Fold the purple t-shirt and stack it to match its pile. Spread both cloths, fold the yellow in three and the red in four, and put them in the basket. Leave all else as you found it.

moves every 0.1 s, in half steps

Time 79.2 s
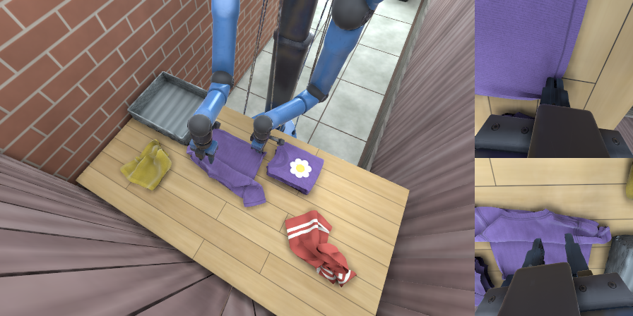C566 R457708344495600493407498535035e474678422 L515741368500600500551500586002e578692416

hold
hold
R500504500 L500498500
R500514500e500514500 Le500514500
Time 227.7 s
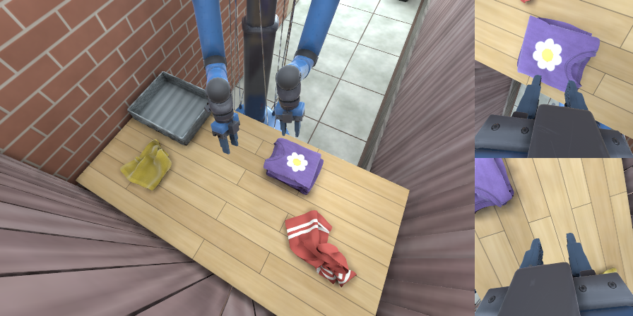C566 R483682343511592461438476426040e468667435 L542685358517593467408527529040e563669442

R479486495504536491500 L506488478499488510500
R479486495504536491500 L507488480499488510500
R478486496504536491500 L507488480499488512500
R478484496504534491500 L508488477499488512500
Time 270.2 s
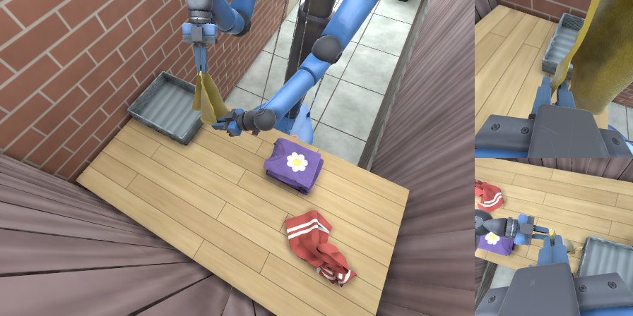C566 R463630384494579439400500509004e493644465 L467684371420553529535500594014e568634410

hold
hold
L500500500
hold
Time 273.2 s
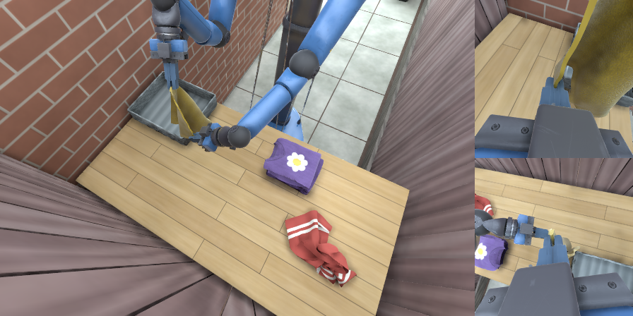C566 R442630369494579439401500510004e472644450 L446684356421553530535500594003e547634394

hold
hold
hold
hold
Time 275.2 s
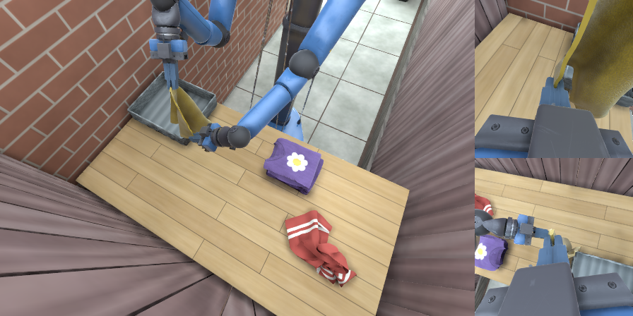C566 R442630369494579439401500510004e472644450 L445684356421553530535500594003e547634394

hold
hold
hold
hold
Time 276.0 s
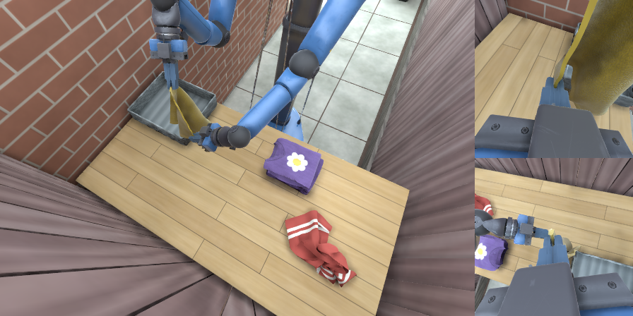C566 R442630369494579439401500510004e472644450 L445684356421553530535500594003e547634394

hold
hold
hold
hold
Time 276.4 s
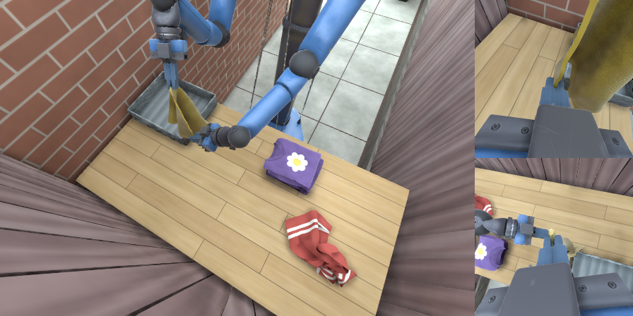C566 R442630369494579439401500510004e472644450 L445684356421553530535500594003e547634394

hold
hold
R508506514502502499500 L520500507494500494500
R513514529502506499500 L542502514490500490500
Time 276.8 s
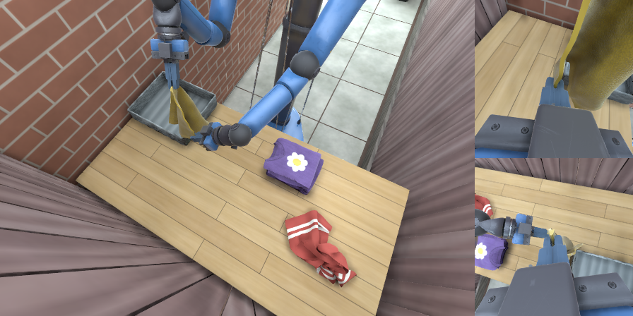C566 R442630370494579439401500511004e472645450 L447684357422555529535501594003e548636396

R518516533502506499500 L551502518487498489500
R519514535504506500500 L552498520486498487500
R518514533504506500500 L549500519486500487500
R515516533504508498500 L548502517486500487500
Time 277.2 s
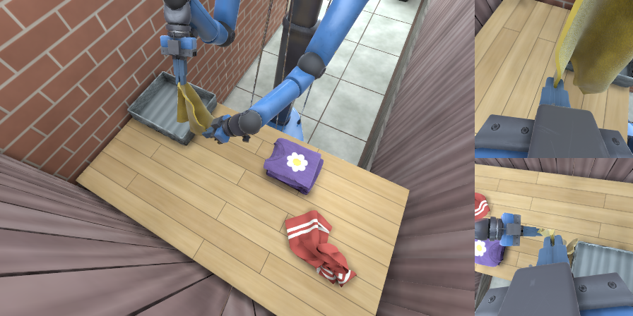C566 R447634378490581442401500517004e476649456 L459685361428566521535508593003e557645404

R513520532504508498500 L547500516488500486500
R513522532502506499500 L549498515488500486500
R514522534502508499500 L550496516486500487500
R515522533504508500500 L551494518486500487500
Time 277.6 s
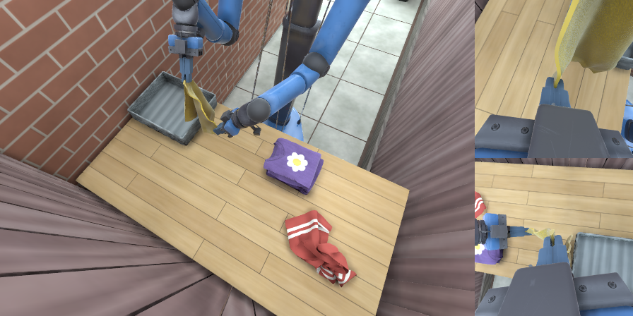C566 R449639385488582444403501523004e481652463 L470684364435575514535514593003e564651412

R515522533504508500500 L551494518486500487500
R515522533504508498500 L551494515487498489500
R514526531504508498500 L550494516487498489500
R514528531503508501500 L549492519488500486500
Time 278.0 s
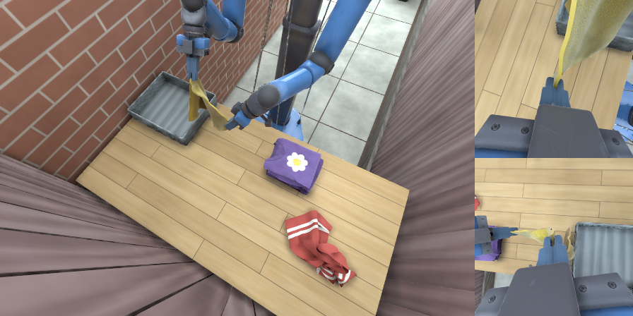C566 R453645392485583447404501528004e485655470 L482683368442581505536520591003e570654419

R514530531502508499500 L547490520488500486500
R514528531504508498500 L547488520486500487500
R516528530504508498500 L549488519486500487500
R516528530502508499500 L549488519486500487500
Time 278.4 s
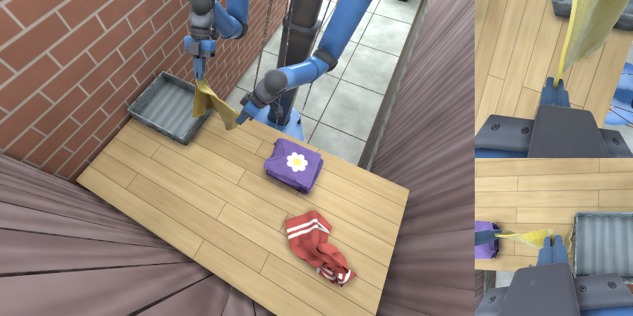C566 R456651399483584449406501534004e490658479 L493680372451587496538525589003e576657425

R518530529503508501500 L545488521488500486500
R521530527504508500500 L544488522488500486500
R521530527504508498500 L541488521486500487500
R520532525502508499500 L542488523486498487500
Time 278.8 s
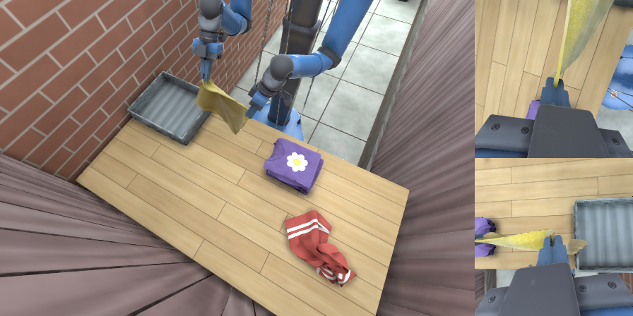C566 R461658405481586452408501539004e495659488 L502677377459591487540530587003e581658430

R520532525502508499500 L542486523486498487500
R521530527504508498500 L542486523486500487500
R525528525504508500500 L540488524488500486500
R527526524503508501500 L537490523488500486500
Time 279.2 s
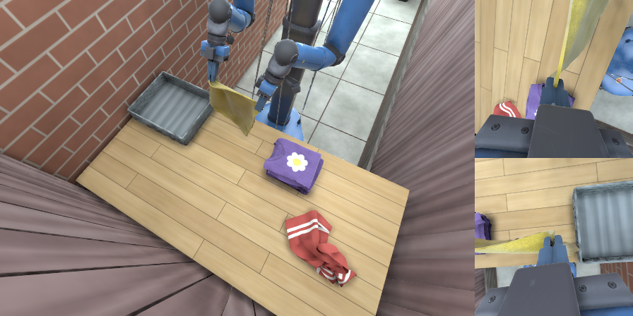C566 R465664410479587455410500544004e499659498 L510675381468592479542534584003e586659435

R527528524502508499500 L536492524486500487500
R527528524504508498500 L537492526486500487500
R528528523504508498500 L537490526486498487500
R526526522502508499500 L535490522487498489500
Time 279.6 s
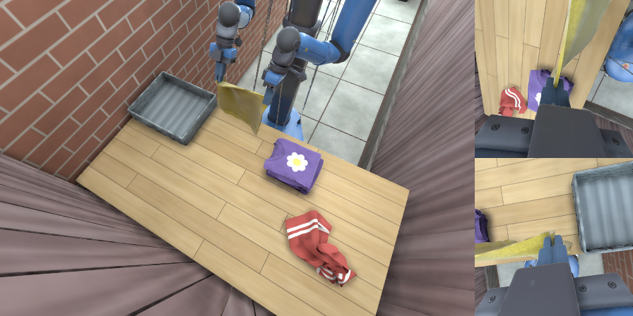C566 R472671415477588459413500549004e500657508 L519673387478592468545539580003e592659439

R515516515 L521494514493500492500
R505504504502502499500
hold
hold
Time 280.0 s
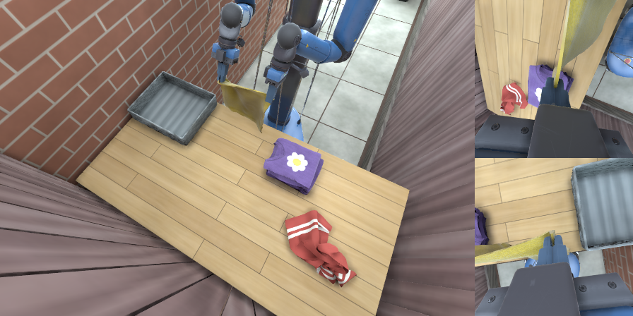C566 R473672416476588459414500550004e500657510 L521672388480592467546539580003e594659440

L500500500
hold
hold
hold
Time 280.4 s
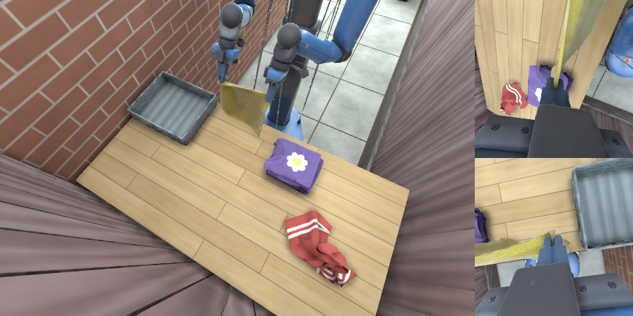C566 R473672416476588459414500550004e500657510 L521672388480592467546539580003e594659440

L501500502
hold
hold
hold
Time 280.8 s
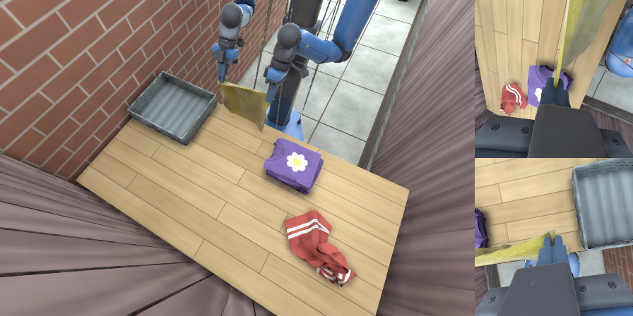C566 R473672416476588459414500550004e500657510 L521672389480592467546539580003e594659440

hold
hold
hold
hold
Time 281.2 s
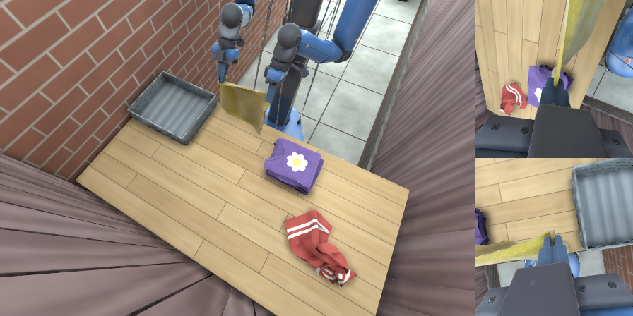C566 R473672416476588459414500550004e500657510 L521672389480592467546539580003e594659440

hold
hold
hold
hold
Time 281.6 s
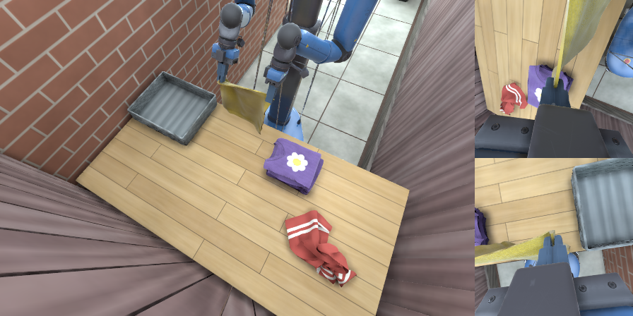C566 R473672416476588459414500550004e500657510 L521672389480592467546539580003e594659440

hold
hold
hold
hold
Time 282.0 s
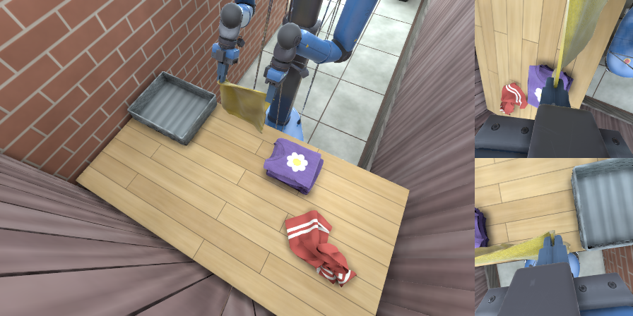C566 R473672416476588459414500550004e500657510 L521672389480592467546539580003e594659440

hold
hold
hold
hold
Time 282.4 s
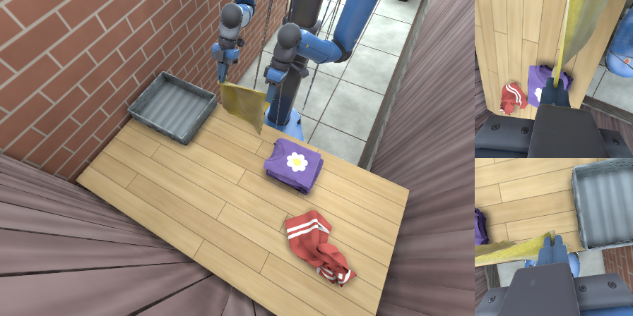C566 R473672416476588459414500550004e500657510 L521672389480592467546539580003e594659440

hold
hold
hold
hold
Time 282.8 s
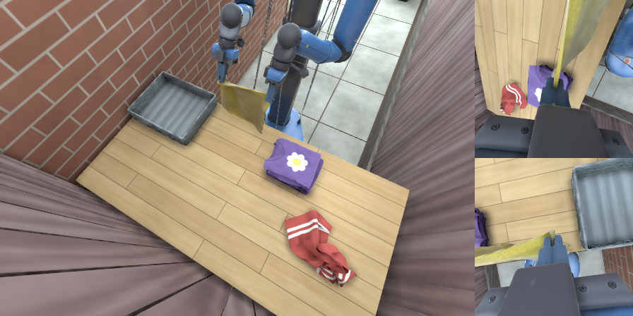C566 R473672416476588459414500550004e500657510 L521672389480592467546539580003e594659440

hold
hold
hold
hold
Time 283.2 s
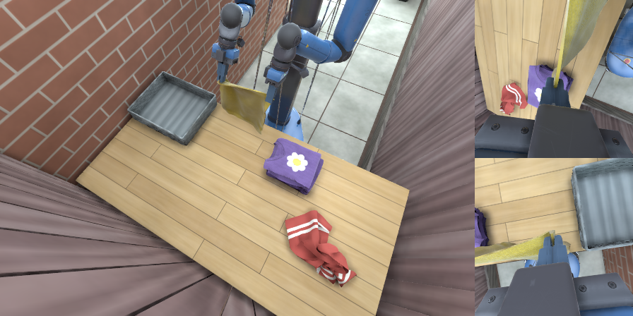C566 R473672416476588459414500550004e500657510 L521672389480592467546539580003e594659440

hold
hold
hold
hold
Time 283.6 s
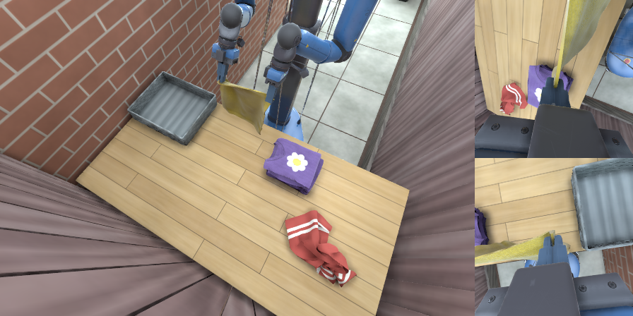C566 R473672416476588459414500550004e500657510 L521672389480592467546539580003e594659440

hold
hold
hold
hold
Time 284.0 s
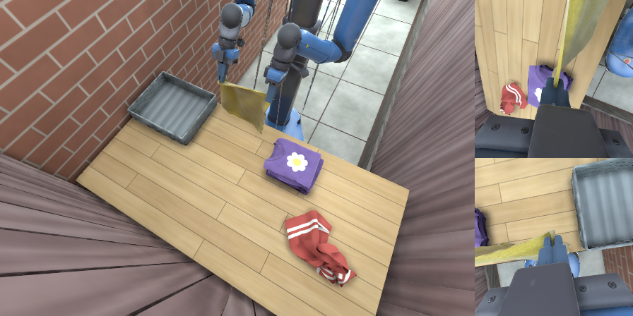C566 R473672416476588459414500550004e500657510 L521672389480592467546539580003e594659440

hold
hold
hold
R503518505 L503518505
R506536511504500498500 L506536511
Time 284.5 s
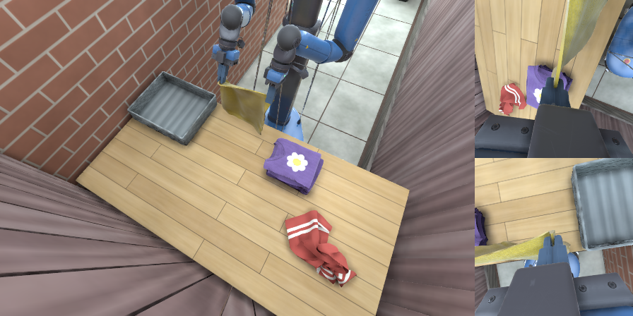C566 R474675417477589460414500550004e500657511 L522675389480592467546539580003e595659441

R508542514 L507542512502500499500
R506542511504502498500 L507540510
R498534496505502497500 L498534496502500499500
R488526482 L490526481504502498500
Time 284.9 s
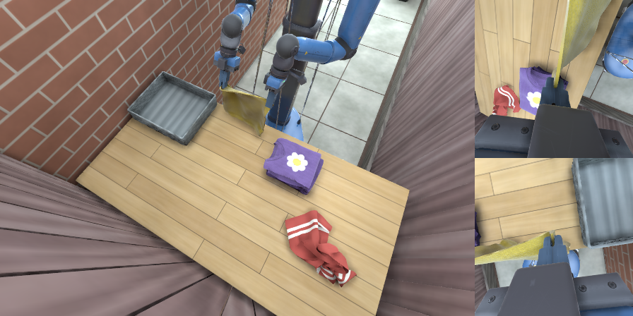C566 R475683418478590462414500551004e501656514 L522683391481593468546537580003e599658443

R483522473504500498500 L485522472
R482522471505500497500 L482520471504500498500
R483518473 L485516472503500496500
R484512475504502498500 L486512474503500496500
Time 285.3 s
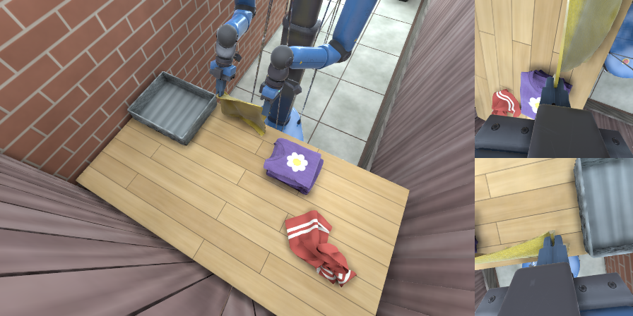C566 R471688412480591465413500550004e500658507 L519687384483594471547534581003e594659440

R485510476504502498500 L487512475504500498500
R487510475504500500500 L487510475504500498500
R486512474504500500500 L486510474504500498500
R484512475505502497500 L486512474504500498500
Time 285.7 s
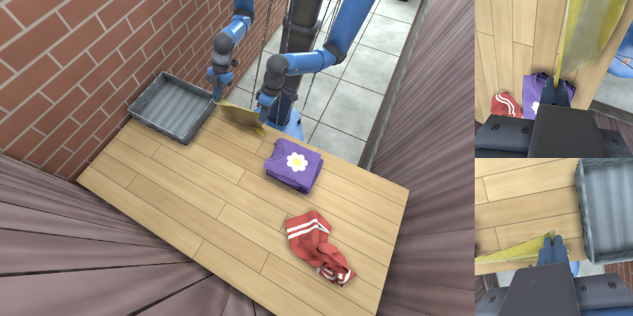C566 R467691406481593468414499550004e499659499 L515690378485595474548530582003e588659437

R483514473505502497500 L483514473505500497500
R485514472504500498500 L483516473505500497500
R485516472504500498500 L485516472505502497500
R482516471505500497500 L484516470504502498500
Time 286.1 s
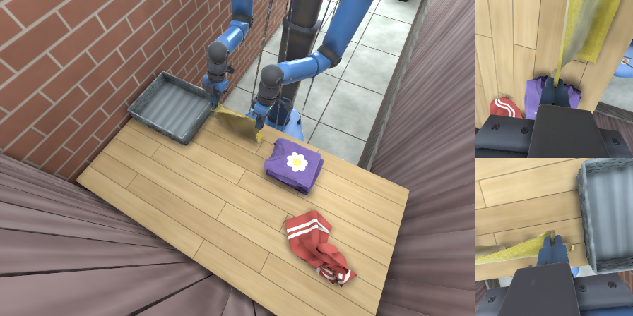C566 R463694399483594472414500550004e497659491 L511694372487597478549526583003e582658432

R482516471505500497500 L484516470504500498500
R483516473505502497500 L485516472505500497500
R485516472505502497500 L484516470505500497500
R484516470505500497500 L482516471504500495500
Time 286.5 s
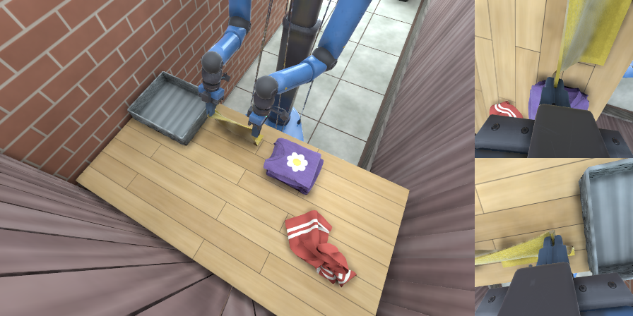C566 R460698393486596476414500551004e494658482 L508698365489598481549522584003e576657426

R483518473505500497500 L484518475504500495500
R484520475505500497500 L487520475505500497500
R487522475505500497500 L487522475505500497500
R487522475505502497500 L487522475507500496500
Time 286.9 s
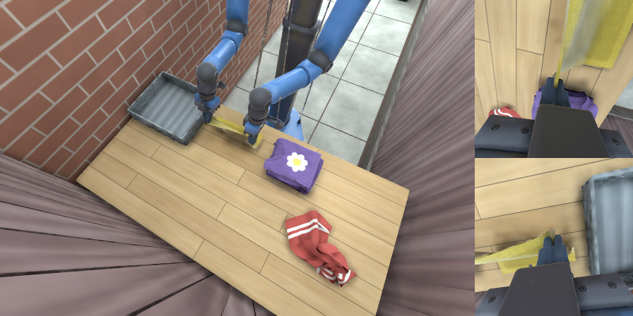C566 R457702388488597479413500550004e491657474 L505702360491598484549518585003e570655421

R485522476505502497500 L487520475507500496500
R485520476505500497500 L486520474505500497500
R487520475505500497500 L486522474505500497500
R487520475505500497500 L488520477505500497500
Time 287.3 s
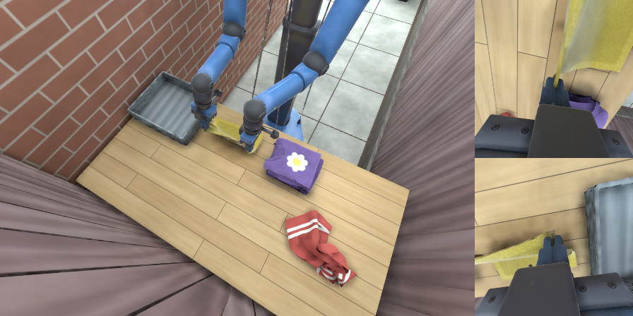C566 R453708381491598484414500550004e487655467 L501708354494599490550512586003e564652415

R491512487 L492510486504500498500
L498502496
R501498502
hold
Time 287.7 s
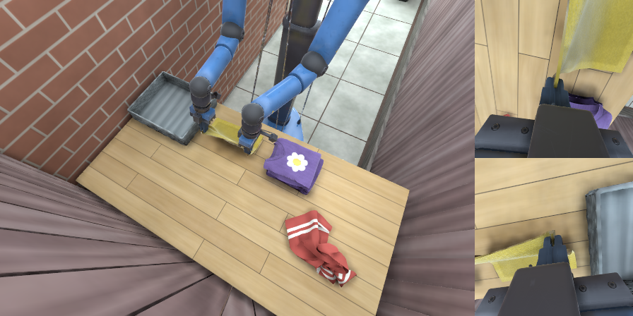C566 R452709380491598485413500550004e486654464 L500709352494599490550511586003e562650412

hold
hold
L499500498
L498500496502500499500
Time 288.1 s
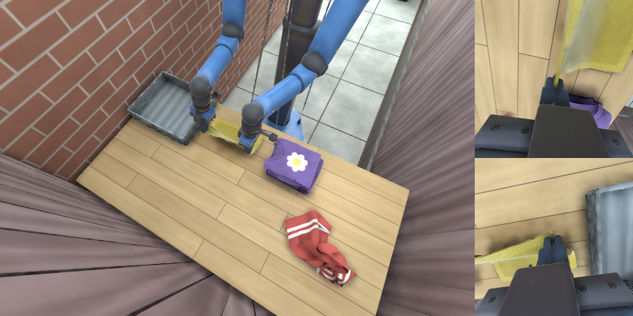C566 R452709380491598485413500550004e486654464 L500709352495599490550511586003e562650412

hold
hold
hold
hold
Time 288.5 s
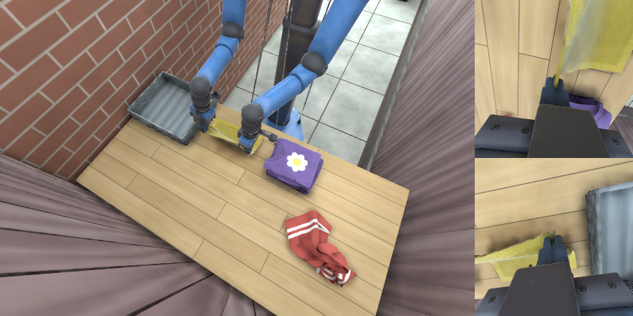C566 R452709380491598485413500550004e486654464 L500709352495599491550511586003e562650412

R500504500 L501504502
R500516500e499516498 L500516500e500518500
R500532500e499534498 L500534500e500536500
R500546500e500544500 L500546500e500544500
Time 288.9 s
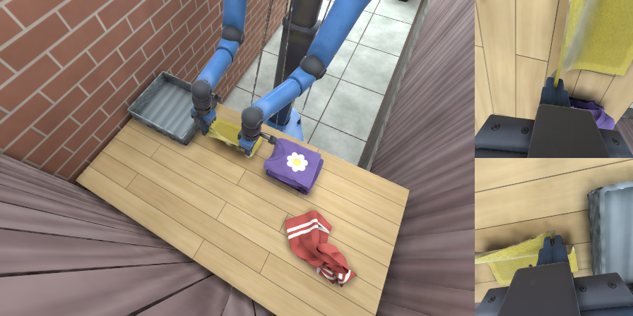C566 R452714380491598485413500550004e486657464 L500714352495599491550511586003e562654412

R500552500e500542500 L500552500e500542500
R500548500e500540500 L500548500e500540500
R501538502e500540500 L500538500e500540500
R501532502e500540500 L500532500e500540500
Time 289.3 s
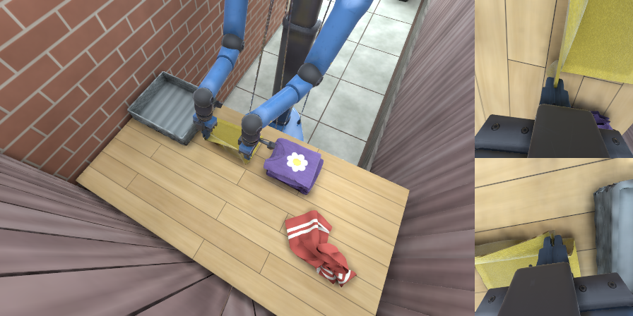C566 R452724380491598485413500550004e486667464 L500724352495599491550511586003e562663412

R501522502e499536498 L500522500e500538500
R500508500
hold
hold
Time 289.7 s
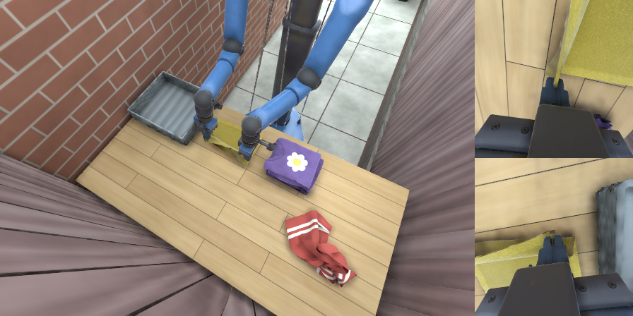C566 R452726380491598485413500550004e486671464 L500726352495599491550511586003e562668412

hold
hold
R493508490504502498500 L495508491504500498500
R486516478505502497500 L489516479505500497500
R483520473505500497500 L486518474505500497500
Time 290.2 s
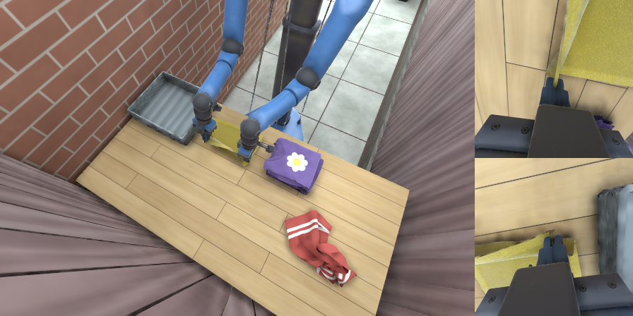C566 R451728378492599487414500551004e485670460 L499728350496600493550508586003e559666409

R483520473505500497500 L486518474505500497500
R484518475505502497500 L486518474505500497500
R483516477505502497500 L487516475505500497500
R486520478504500498500 L486520478505500497500
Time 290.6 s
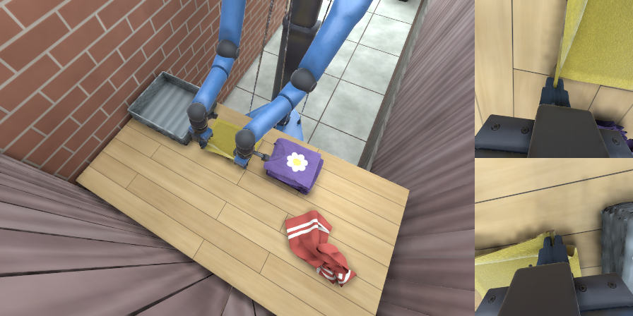C566 R447732372495599491414500551004e480665451 L495732344498600497550504586003e553660402

R487526480502500499500 L486526478505500497500
R487528480 L489528479507500496500
R487526480502500499500 L490526481505500497500
R493516488 L493516488504500498500
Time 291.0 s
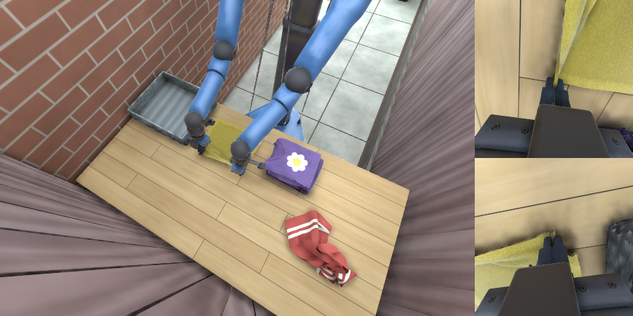C566 R444738368496600493414500550004e477659444 L493738340500600501550499586003e544648392

R498504496
hold
hold
hold
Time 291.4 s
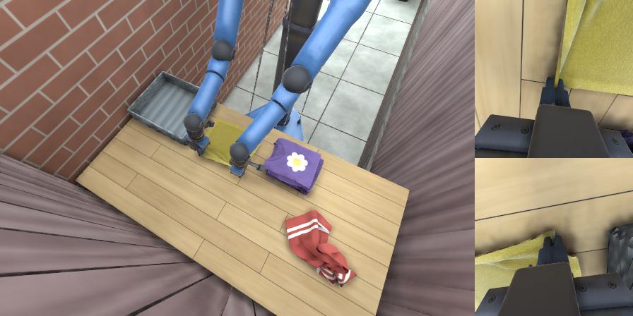C566 R444739367496600493414500550004e476659443 L492739339501600502550498586003e543646390

hold
L501500502
hold
hold
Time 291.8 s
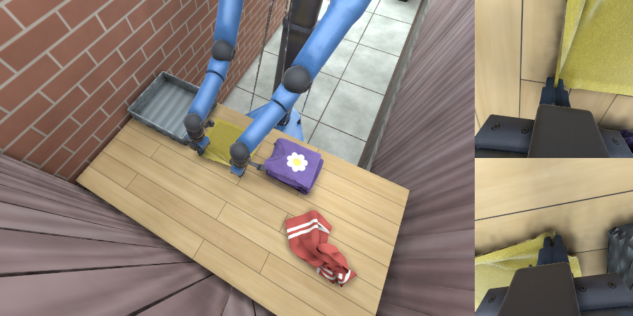C566 R444739367496600493414500550004e476659443 L492739339501600502550498586003e543647390

hold
R497494495 L503496501
R492490489 L502492499498500501500
R490488485 L499492498
